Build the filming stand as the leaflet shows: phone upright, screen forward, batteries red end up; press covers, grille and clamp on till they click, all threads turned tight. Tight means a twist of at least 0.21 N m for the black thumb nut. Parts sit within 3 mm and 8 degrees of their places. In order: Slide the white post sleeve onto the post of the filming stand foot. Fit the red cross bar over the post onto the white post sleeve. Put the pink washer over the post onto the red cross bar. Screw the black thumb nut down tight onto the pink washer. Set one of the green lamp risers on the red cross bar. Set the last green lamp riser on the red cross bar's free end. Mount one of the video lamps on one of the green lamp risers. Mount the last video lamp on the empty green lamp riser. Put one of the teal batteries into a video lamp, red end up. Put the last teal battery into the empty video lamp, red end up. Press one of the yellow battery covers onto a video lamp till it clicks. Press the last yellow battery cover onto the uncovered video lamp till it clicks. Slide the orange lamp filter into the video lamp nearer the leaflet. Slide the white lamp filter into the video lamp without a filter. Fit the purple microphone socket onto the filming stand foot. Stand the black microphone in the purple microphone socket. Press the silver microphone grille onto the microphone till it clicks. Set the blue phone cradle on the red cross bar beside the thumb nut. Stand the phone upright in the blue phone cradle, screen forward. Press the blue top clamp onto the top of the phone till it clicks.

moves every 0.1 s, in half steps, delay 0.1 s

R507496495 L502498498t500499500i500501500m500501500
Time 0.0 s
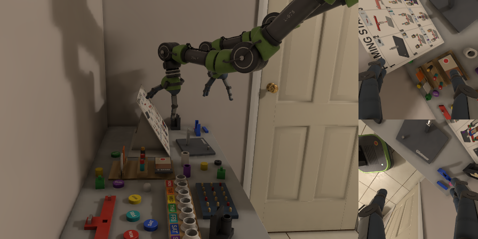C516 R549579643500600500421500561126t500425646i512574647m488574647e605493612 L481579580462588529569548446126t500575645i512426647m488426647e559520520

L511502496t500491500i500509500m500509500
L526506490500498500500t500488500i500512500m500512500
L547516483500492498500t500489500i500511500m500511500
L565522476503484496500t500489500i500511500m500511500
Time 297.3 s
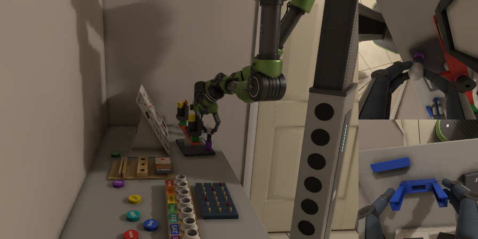C516 R527633674500600500508500400096t500442646i512556647m488556647e599536629 L536613605507600502405506530016t500515642i512481645m488483646e573544517

R500514498
R502506498
hold
hold
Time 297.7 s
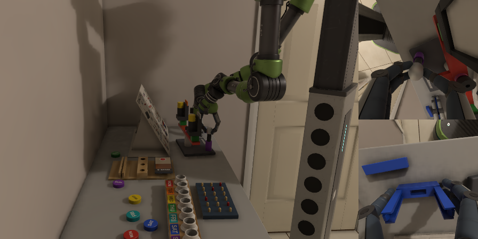C516 R527637674500600500508500400096t500442646i512556647m488556647e597535630 L536613605507600502405506530016t500515642i512481645m488483646e573544517

Rt500504500i500496500m500496500 Lt500476488i500523491m500522490
Rt500505500i500495500m500495500 Lt500492497i500508498m500508498
Ri500495500m500495500 Lt500501500i500499500m500499500
Rt500505500i500495500m500495500 Lt500502500i500498500m500498500
Rt500505500i500495500m500495500 Lt500502500i500497500m500497500
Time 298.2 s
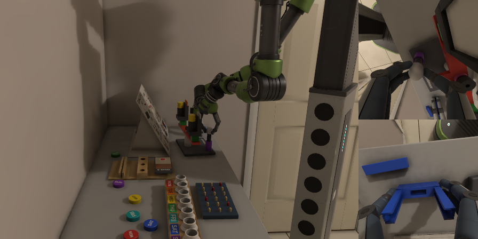C516 R527637674500600500508500400087t500447646i512551647m488552647e597535630 L536613605507600502405506530019t500517643i512480646m488481646e573544517

Rt500505500i500495500m500495500 Lt500503500i500497500m500497500
Rt500505500i500495500m500495500 Lt500515502i500487500m500485500
Rt500501500i500499500m500499500 Lt500526502i500479500m500478500
Rt500509500i500493500m500493500 Lt500530502i500474500m500473500
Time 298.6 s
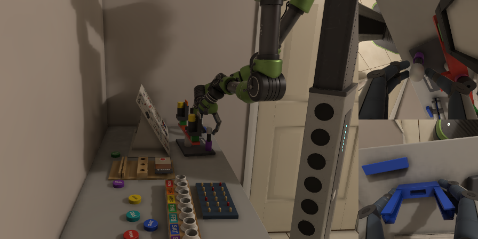C516 R527637674500600500508500400080t500450645i512548646m488548646e597535630 L536613605507600502405506530037t500526644i512472646m488472647e573544517

Rt500518499i500486500m500486500 Lt500520501i500481500
Rt500525497i500481499m500482499 Lt500510500
Rt500523497m500482499
Rt500524497i500480498m500480498 Lt500502500
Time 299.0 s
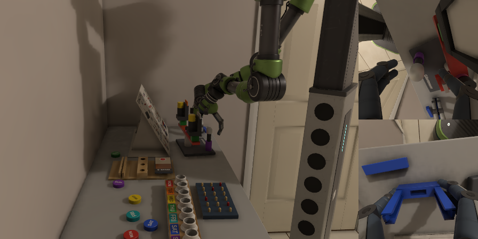C516 R527637674500600500508500400077t500453645i512547647m488547647e597535630 L536613605507600502405506530084t500551645i512449646m488449647e573544517

hold
R502496498 L500496500
R502484498 L500484498
R503466496 L502468498
R508446487 L502446498
R519432473500498500500i500490499m500477498 L501428496
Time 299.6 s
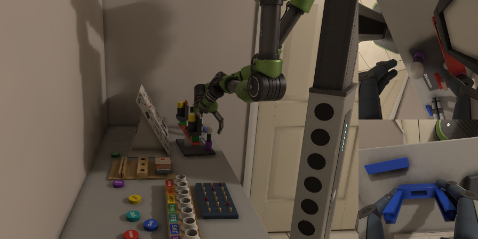C516 R527634674500600500508500400072t500454645i512540646m488548646e599536629 L535611605507600502405506530086t500552645i512449646m488449647e573544516

R533422447500496500500i500497500m500474498 L493406491
R541416424500494500500 L487392482500498500500
R541418397500492500500 L473382467500494502500
R534424380498492500500 L459382451498490502500
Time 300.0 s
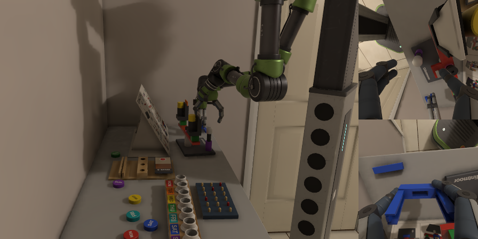C516 R532621666500600500510500401069t500456645i512535646m488549646e612541623 L534596604507600502405506530086t500552645i512449646m488449647e574544515

R516432367498492500500 L438402431497484504500
R496442364498492500500 L421430414497482504500
R473454366498490500500 L410468402497480504500
R457468376498490498500 L406498396497478504500
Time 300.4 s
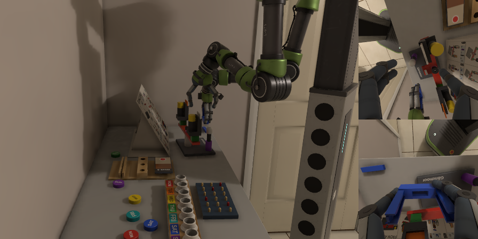C516 R535609645500600500515500401069t500456645i512535646m488549646e623543617 L524578593506600502403505522086t500552645i512449646m488449647e577543514

R446482394498492498500 L407528396497478506500
R445496414498494500500 L409550400497480506500
R457508440 L414570405497480506500
R470516461 L419582410497482506500
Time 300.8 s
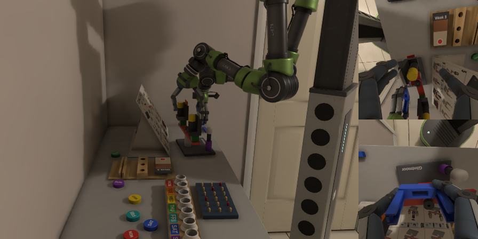C516 R526605625501600500520500402069t500456645i512535646m488549646e616542614 L507581575504600502401504510086t500552645i512449646m488449647e583543513

R485514479 L427594415497482506500
R495508491 L433602424497484504500
L444608434497486504500
L454608446497488504500
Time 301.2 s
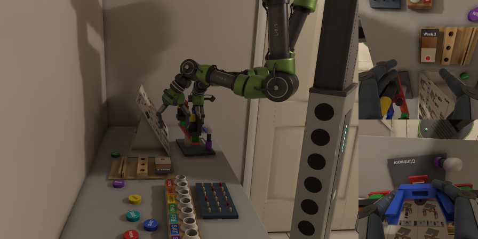C516 R522608620500600499521499402069t500456645i512535646m488549646e611541612 L494596560502600501400502499086t500552645i512449646m488449647e585543517

L468602460
L478588474499494504500
L488570484
L495552493500498502500
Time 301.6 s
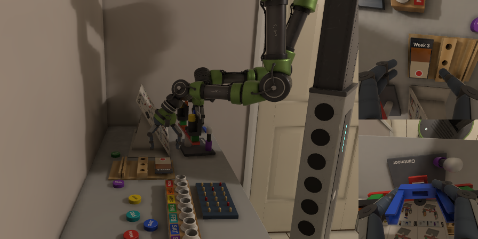C516 R522608620500600499521499402069t500456645i512535646m488549646e611541612 L486614552501600500400501493086t500552645i512449646m488449647e582543521

L498532498
hold
hold
hold
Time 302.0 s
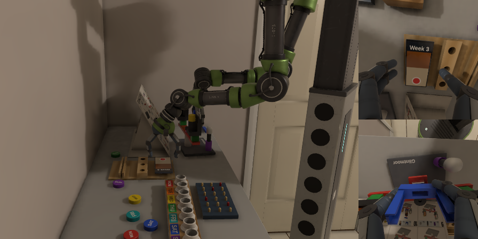C516 R522608620500600499521499402069t500456645i512535646m488549646e611541613 L485621551500600500400500492086t500552645i512449646m488449647e581544522

hold
hold
hold
L504498501
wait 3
R502498500500498500500
R504502503500496500500
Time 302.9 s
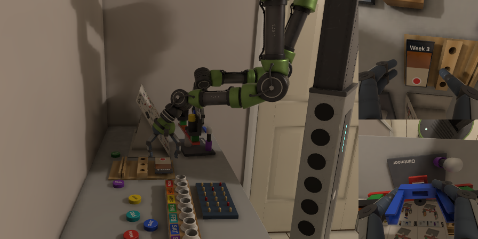C516 R522608620500600499521499402069t500456645i512535646m488549646e611541613 L485621551500600500400500492086t500552645i512449646m488449647e581544522

R505504505500492502500
R507506505500490502500
R507506505500488502500
R506508503
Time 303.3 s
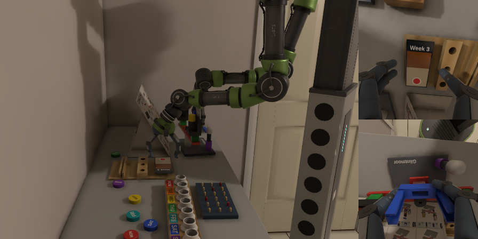C516 R523609621500600499525499403069t500456645i512535646m488549646e612541613 L485621551500600500400500492086t500552645i512449646m488449647e581544522

R504510501
R502512500
R502512500 L502498500
R502512500
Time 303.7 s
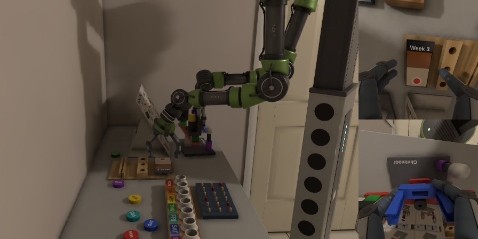C516 R523611621500600499528499404069t500456645i512535646m488549646e613542613 L486621551500600500400500492086t500552645i512449646m488449647e581544522

R502510500
R502512500
R502512500
R502512500
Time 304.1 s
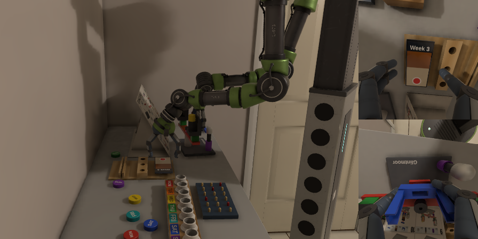C516 R523613621500600499528499404069t500456645i512535646m488549646e613542613 L486621551500600500400500492086t500552645i512449646m488449647e581544522

R502510500
hold
hold
hold
L502508500t500497500i500502500m500502500
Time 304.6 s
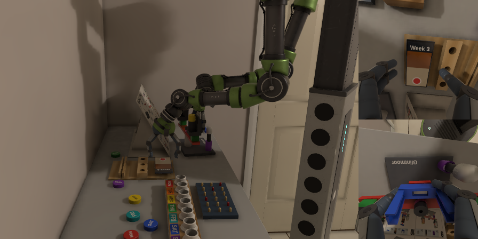C516 R523615621499600499528499404069t500456645i512535646m488549646e613541613 L486621551500600500400500492086t500552645i512449646m488449647e581544522

L502520498t500490500i500508500m500508500
L500534498502500500500t500496500i500503500m500503500
L500542498t500488500i500510500m500510500
L500544498t500503500i500498500m500498500
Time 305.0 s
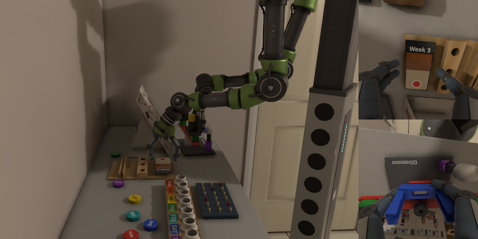C516 R523615621499600499528499404069t500456645i512535646m488549646e613541613 L485625551500600500400500492075t500546645i512454646m488454647e580544522

L502542500
L502534500
L502526500
hold
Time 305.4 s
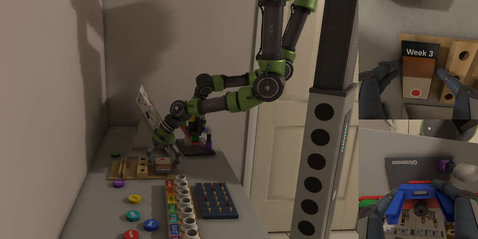C516 R523615621500600499528499404069t500456645i512535646m488549646e613541613 L485633551500600501400500492078t500548646i512453646m488453647e578544523

hold
L502500500
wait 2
R502502498t500516499i500498500m500480499 Lt500496500i500505500m500504500
Rt500505500i500499500m500493500 Lt500495500m500505500
Rt500499500i500501500m500501500 Lt500495500i500505500m500505500
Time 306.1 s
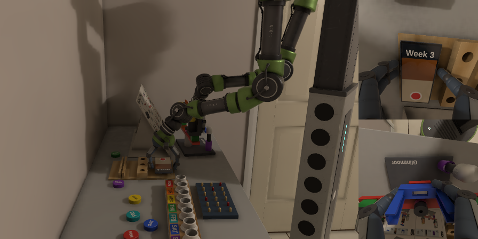C516 R523615621500600499528499404069t500456645i512535646m488549646e613541613 L485634551500600501400500492078t500548646i512453646m488453647e577544523

Rt500498500i500502500m500502500 Lt500495500i500505500m500505500
Rt500497500i500504500m500503500 Lt500495500i500505500m500505500
Rt500496500i500505500m500504500 Lt500501500i500501500m500501500
Rt500488500i500522500m500512500 Lt500488498i500509499m500509499
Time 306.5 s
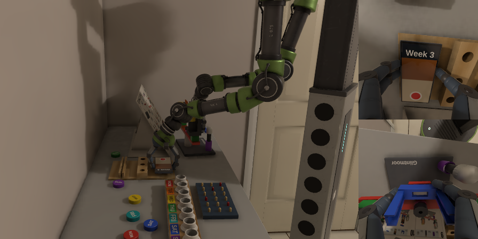C516 R523615621500600499528499404074t500453645i512537646m488552646e613541613 L485634551500600501400500492069t500544646i512458646m488458647e577544523

Rt500490500i500525499m500513500 Lt500475495i500519498m500519498
Ri500522499m500508500 Lt500465490i500526495m500526495
Rt500498500i500505500m500499500 Lt500467491i500527495m500526495
R502496500i500497500m500495500 L502494500t500466491i500529494m500528494
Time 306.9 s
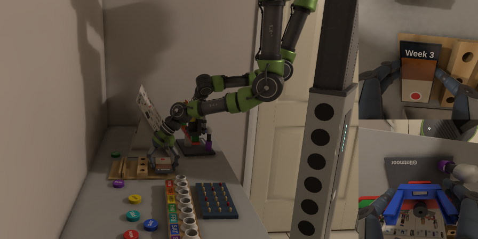C516 R523615621500600499528499404102t500443645i512560646m488564646e613541613 L485634551500600501400500492065t500541645i512459646m488459646e577544523

R502482500i500494501m500493500 L502482500502498502500
R502464500 L502466500
R504442501 L506448501509490508500
R504426501500502502500 L508438503516478513500
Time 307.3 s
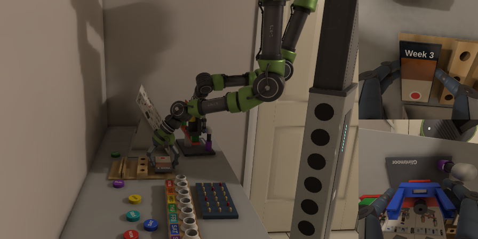C516 R523613621500600499528499404098t500442645i512557646m488558646e613542613 L485632551500600501400500491065t500541644i512459646m488459646e578544523

R508418503499518516500 L511434506526464514500
R513420506499538532500 L515436508534456516500
R519434509495564544500 L517440509540448517500
R520450511488582549500 L518442511542444515500
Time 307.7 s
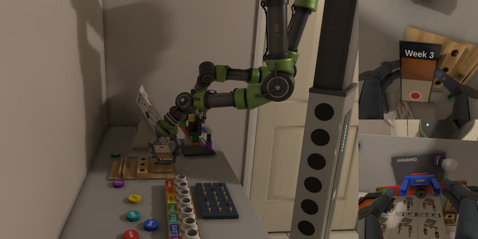C516 R523599622491600499519501402097t500442645i512556647m488557646e618543613 L486621552491599514404495473065t500541644i512459646m488459646e586543520

R522460514480592551500 L518442513544442515500
R522466514472594550500 L518444515546444516500
R522468516464596545500 L518446515548444516500
R522468516457596540500 L520446515550446514500
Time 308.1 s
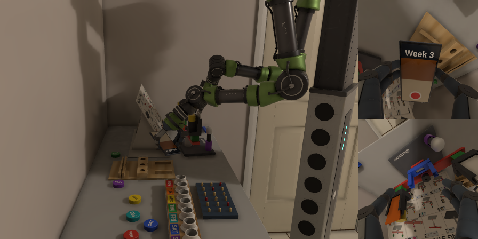C516 R526591624461592502468488406097t500442645i512556647m488557646e628544614 L489611555473591533419498441065t500541644i512459646m488459646e596540516

R524470516452594535500 L521446518550446514500
R524470516446592534500 L523446518552448517500
R524470516442592531500 L523444520554450517500
R524470516439590527500 L523444520556452519500
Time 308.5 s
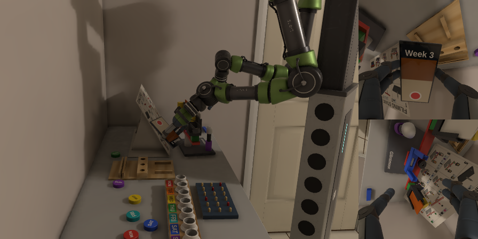C516 R529586626442582505430454445097t500442645i512556647m488557646e635544615 L492601558453575546442513419065t500541644i512459646m488459646e604537509

R522468516436588522500 L523442522560456520500
R521468518433588515500 L523442522562460520500
R521468518431588513500 L522442524564464518500
R521468518430588509500 L524442524566466519500
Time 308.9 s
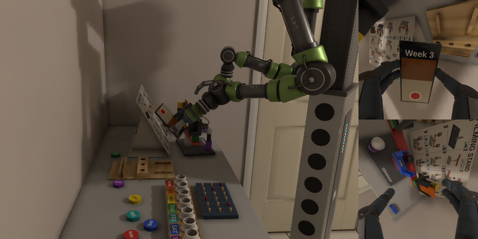C516 R533580629435575509425434509097t500442645i512556647m488557646e640544615 L495591562431551552463537415065t500541644i512459646m488459646e607533499

R523468518430588505500 L524442524568468519500
R521466518431588501500 L524442524568472519500
R521466518432588495500 L522442526570474517500
R521466520435590489500 L522444526570476515500
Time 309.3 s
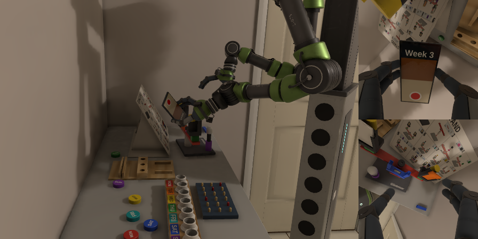C516 R537575633438577512450449570097t500442645i512556647m488557646e642544613 L499580567417521552472565429065t500541644i512459646m488459646e603530487

R523466520437592486500 L522444526573478514500
R523464520440592482500 L522446526573480512500
R523464520445594479500 L522446526573482510500
R523462522449596476500 L522448526574484508500
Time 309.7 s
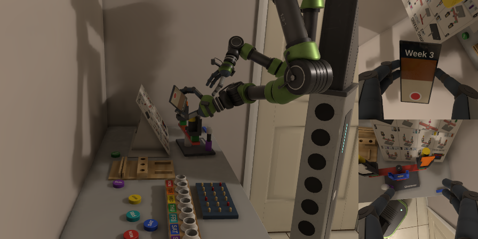C516 R541569636451586512497485599097t500442645i512556647m488557646e642544612 L503570571410493543474588459065t500541644i512459646m488459646e591530480

R525462522454598472500 L520448526574486506500
R524460524458600469500 L520448526574488504500
R526458525465596468500 L519448523575488502500
R528454525473592469500 L520450524575488500500
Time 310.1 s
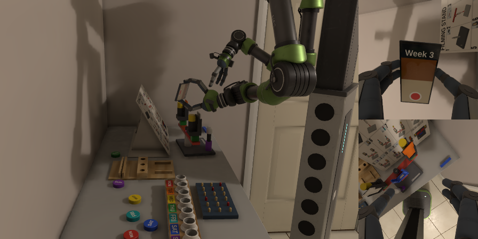C516 R545562640472596508553508584097t500442645i512556647m488557646e640544613 L506560575407474526472596499065t500541644i512459646m488459646e580532481

R528454525479580470500 L519450523575490498500
R528454525484568473500 L519450523576492496500
R527456523489548478500 L519448523574492496500
R525462518494532485500 L520448524574492494500
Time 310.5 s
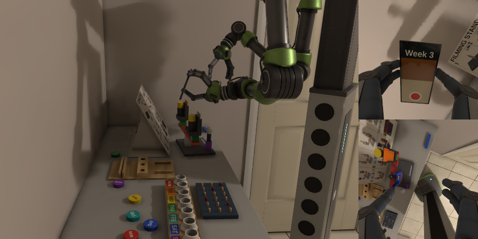C516 R550554645493600502589505546097t500442645i512556647m488557646e634544616 L509552579406467506472587540065t500541644i512459646m488459646e574535485

R518474511497516491500 L520446524574492492500
L520444524574494492500
R504496501 L520442524575496490500
L522440524573498489500
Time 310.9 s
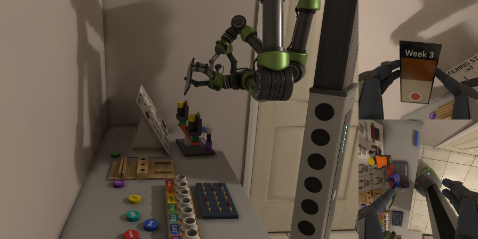C516 R553549647500600500594500533097t500442645i512556647m488557646e630544618 L512543583404474488473562574065t500541644i512459646m488459646e570538491

L522438524571498489500
L522438524567500489500
L521438522558502491500
L519440519548502492500
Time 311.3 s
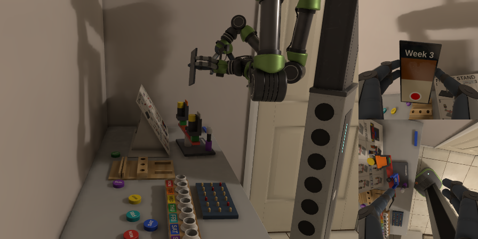C516 R553549647500600500594500533097t500442645i512556647m488557646e630544618 L516532587403489478476527593065t500541644i512459646m488459646e569540497

L517446517537504494500
L516454515527504496500
L511470508516502499500
hold
